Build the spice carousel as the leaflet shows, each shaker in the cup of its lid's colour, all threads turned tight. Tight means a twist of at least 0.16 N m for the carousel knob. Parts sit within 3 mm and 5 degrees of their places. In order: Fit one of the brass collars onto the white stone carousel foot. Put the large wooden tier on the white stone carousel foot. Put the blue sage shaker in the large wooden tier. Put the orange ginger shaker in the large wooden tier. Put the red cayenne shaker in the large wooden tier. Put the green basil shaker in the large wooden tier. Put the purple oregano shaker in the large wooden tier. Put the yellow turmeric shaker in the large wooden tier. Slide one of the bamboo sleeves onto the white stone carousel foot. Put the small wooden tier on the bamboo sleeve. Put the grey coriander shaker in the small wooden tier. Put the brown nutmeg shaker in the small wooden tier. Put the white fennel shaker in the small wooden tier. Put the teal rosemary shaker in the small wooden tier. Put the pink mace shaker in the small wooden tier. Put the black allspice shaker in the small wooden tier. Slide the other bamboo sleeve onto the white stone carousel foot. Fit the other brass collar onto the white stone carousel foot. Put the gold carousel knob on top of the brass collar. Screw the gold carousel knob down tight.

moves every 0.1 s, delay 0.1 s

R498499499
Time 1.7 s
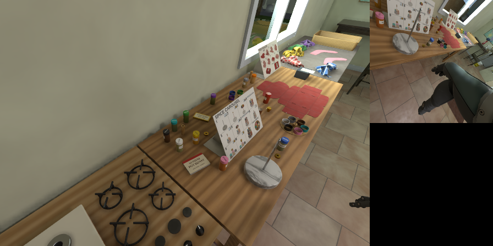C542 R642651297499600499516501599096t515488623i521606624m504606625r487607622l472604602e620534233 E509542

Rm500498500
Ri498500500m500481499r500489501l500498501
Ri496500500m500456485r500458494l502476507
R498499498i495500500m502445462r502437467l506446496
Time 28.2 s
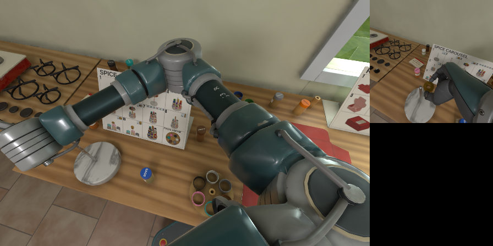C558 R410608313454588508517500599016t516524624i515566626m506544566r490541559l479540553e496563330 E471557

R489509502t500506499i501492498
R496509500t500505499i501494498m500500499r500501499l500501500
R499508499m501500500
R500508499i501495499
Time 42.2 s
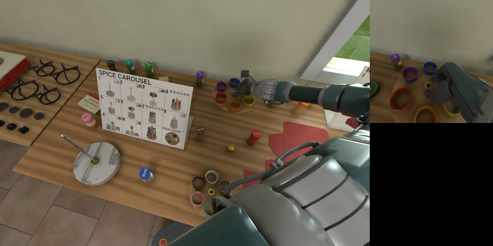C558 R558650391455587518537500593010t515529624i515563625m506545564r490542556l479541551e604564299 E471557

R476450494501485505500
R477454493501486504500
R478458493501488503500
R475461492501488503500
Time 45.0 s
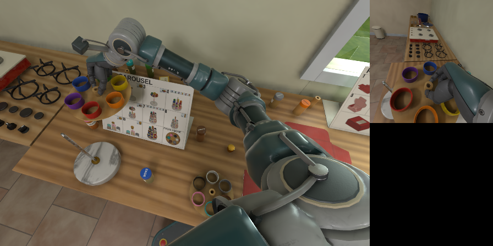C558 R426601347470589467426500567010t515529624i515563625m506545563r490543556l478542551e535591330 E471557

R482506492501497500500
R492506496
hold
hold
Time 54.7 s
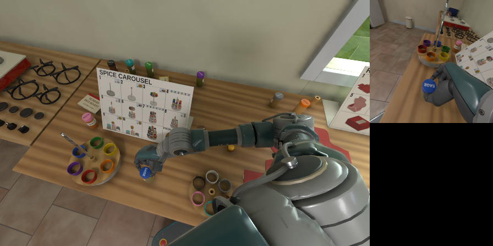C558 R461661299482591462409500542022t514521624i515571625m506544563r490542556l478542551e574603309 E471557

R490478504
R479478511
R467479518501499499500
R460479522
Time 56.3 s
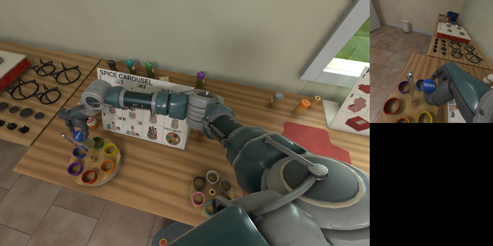C558 R398639326483591461409501541023t514521624i515571625m506545563r490543556l478542551e513597323 E471557

R474504487500501501500
R487507491
R495508496
R499505498501501500500
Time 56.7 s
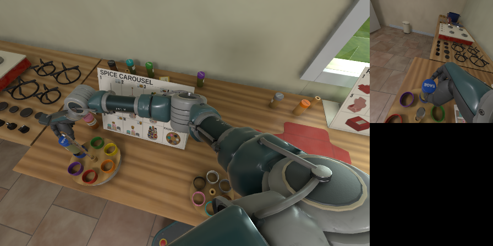C558 R388641322482590461409500541023t514521624i515571625m506545563r490543556l478542551e502595320 E471557

hold
hold
hold
hold
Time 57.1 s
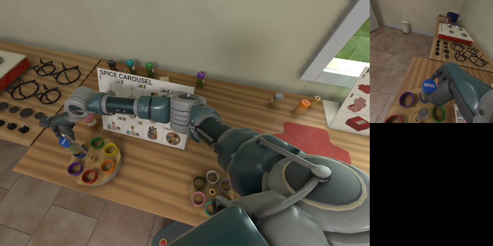C558 R388642322482591462409500542023t514521624i515571625m506545563r490543556l478542551e501595320 E471557

R500503499
R500507499
R500510499
R500510499
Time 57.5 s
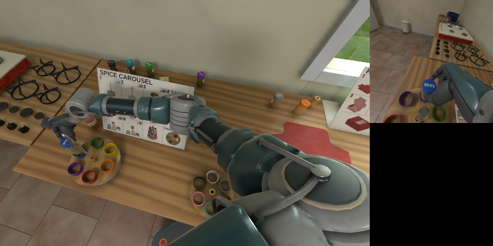C558 R388644322482591462409500542023t514521624i515571625m506545563r490543556l478542551e501596319 E471557

R500511499
R500512499
R500511499
R500509498
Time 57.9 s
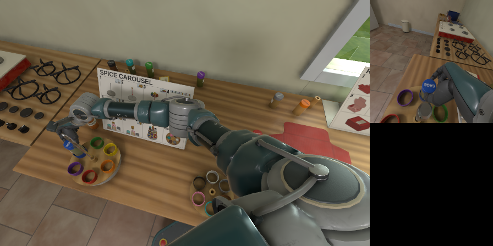C558 R388649322482591462409500542023t514521624i515571625m506545563r490543556l478542551e500597318 E471557

hold
R500501499
hold
hold
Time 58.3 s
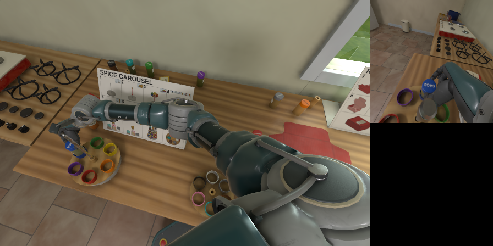C558 R388651322482591462409500542023t514521624i515571625m506545563r490543556l478542551e500598317 E471557

Rt501514497i503486497
R500499498500501500500t500505499i501495499
Rt500499500i500501500
Rt500499500i499501500
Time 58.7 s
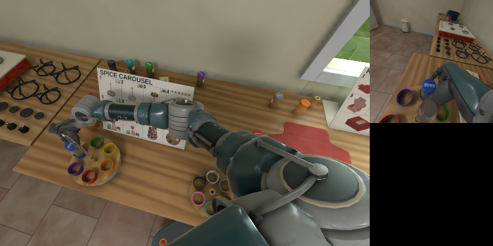C558 R387651322482591462410500543024t514520624i515572625m506545563r490543556l478542551e500598317 E471557

Rt500498500i499502500
R500498499t500498500
R500493499t500495500i500506500m500499502r500499501l500499501
R500487499t501494500i501508500m500499505r500499502l500498504
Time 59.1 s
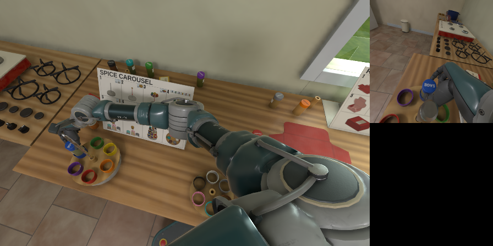C558 R387651322482591462410500543027t514518624i514575626m506545563r490543556l478542551e500598317 E471557

R500486499i501506500m500498507r500498506l500499503
R502489499t501499500i501501500m500499507r500499504l501498503
R508488504500501500500t500498500i500501500m500500506r500497504l501499504
R517486511500503500500r500498504
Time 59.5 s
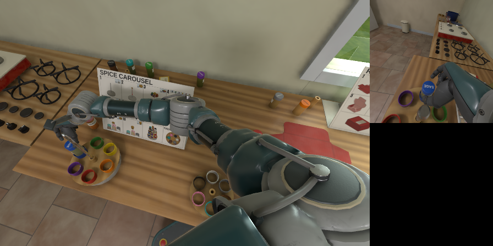C558 R388646323482591462410500543034t515513624i515581626m506543571r490541561l478539555e501596319 E471557

R531487519500506500500l500501503
R542492524500508500500m500500501l500500502e542503513
R550497524501509500500r500501501e548505511
R552499521501509499500r500501501e550504508
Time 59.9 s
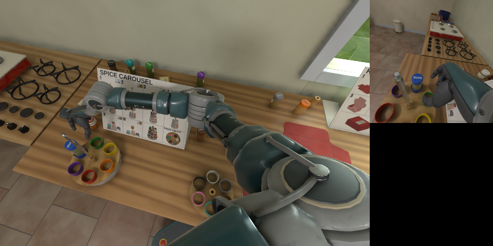C558 R402641332478591464414499551036t515511624i515582626m506544574r490539565l478539559e513596324 E471557

R554499516500509499500r500501501
R554499511500509499500
R555499505500510499500
R556498500501510499500
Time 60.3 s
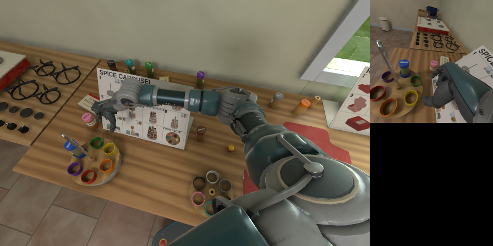C558 R425641339474591468422500563037t515511624i515582626m506543574r490540566l478539559e536597326 E471557

R556498496501510499500
R556497494501510499500
R555497492500509499500
R554497492500509499500
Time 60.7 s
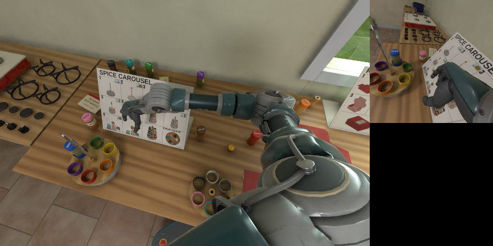C558 R448640338470592474433499574037t515511624i515582626m506543574r490540566l478539559e559596323 E471557

R547498493500508499500
R538498494500507499500
R525499496500505499500
R514499497
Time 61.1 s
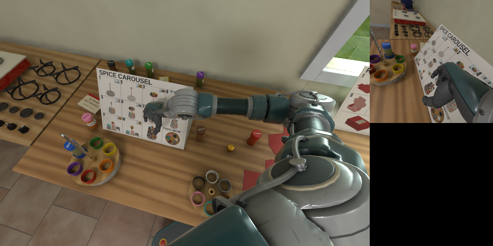C558 R467639336468592478442500581037t515511624i515582626m506543574r490540566l478539559e578590316 E471557

R505499498
R501500498
R500500498
hold
Re501502498
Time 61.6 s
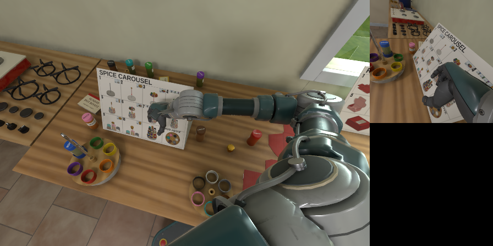C558 R470639336469592478443500582037t515511624i515582626m506543574r490540566l478539559e581588315 E471557

Re500512492
R499500499e499521486
Re498526483
Re496528481
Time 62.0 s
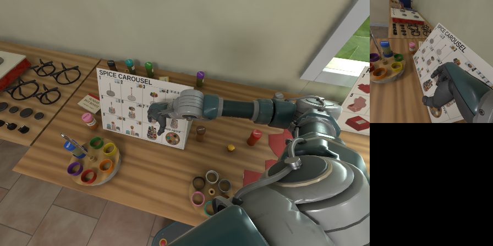C558 R470639336469592478443500582037t515511624i515582626m506543574r490540566l478539559e581593312 E471557

Re494529479
Re492529477
Re489530476
R500500498e486531474
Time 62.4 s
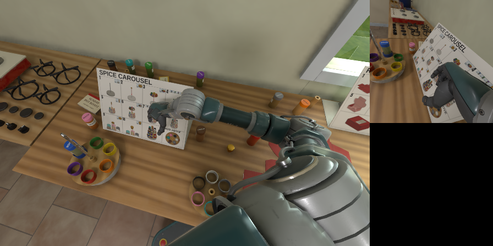C558 R469639336468592478443500582037t515511624i515582626m506543574r490540566l478539559e578605303 E471557

Re482531472
Re478530471
R499500499501501499500e475529471
Re471528471
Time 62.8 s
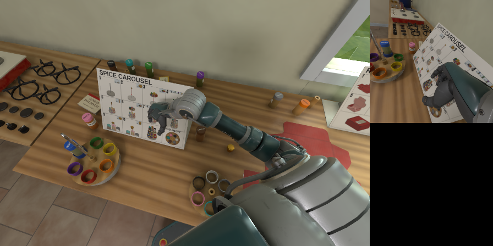C558 R470639336468592478442500582037t515511624i515582626m506543574r490540566l478539559e571618292 E471557

R500500498e474522475
Re485512486
R500500499500500500500
hold
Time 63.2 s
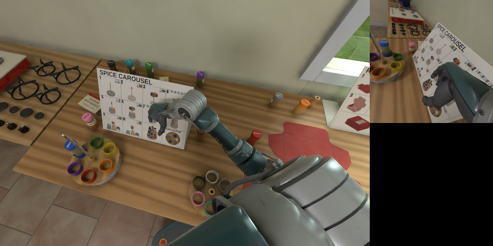C558 R470639336469593479443500582037t515511624i515582626m506543574r490540566l478539559e561627282 E471557

hold
hold
R510494498501502499500e518490506
R524489498501505498500e531485504
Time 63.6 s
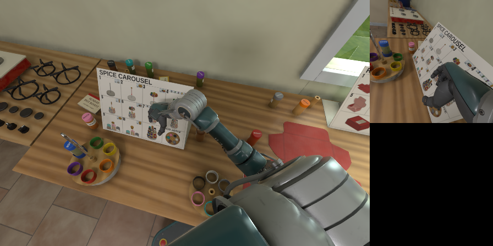C558 R470639336468592478443500582037t515511624i515582626m506543574r490540566l478539559e561627282 E471557

R540491499501508498500e537485492
R550496499502510497500e538487479
R554499500502511497500e539486472
R555500501502512496500e536484471
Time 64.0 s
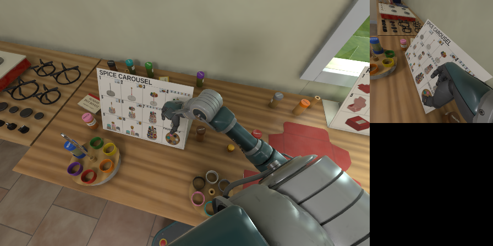C558 R485636336469594483452500588037t515511624i515582626m506543574r490540566l478539559e575622279 E471557

R555501504501512496500e532483471
R555502507501512496500e528483471
R554503509501512496500e523485472
R554504511501512496500e518487475
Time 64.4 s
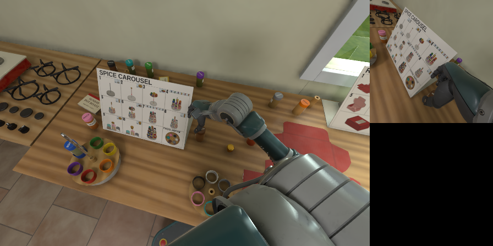C558 R509637339471595490469500595037t515511624i515582626m506543574r490540566l478539559e588615267 E471557

R553504513501512496500e514488478
R553505515501511496500e511490481
R552506516501511496500e508492485
R552507517500512496500e506494489
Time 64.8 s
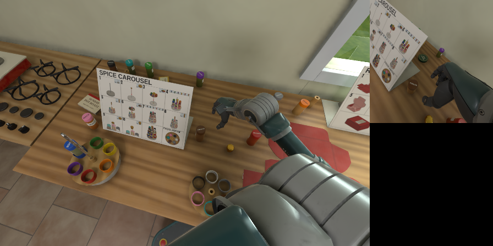C557 R532639345475597496485500599037t515511624i515582626m506543574r490540566l478539559e595610257 E471557

R551506517500512496500e505494493
R551507518500511496500e505495496
R551507518500511496500e504496499
R551506518500512496500e503497502
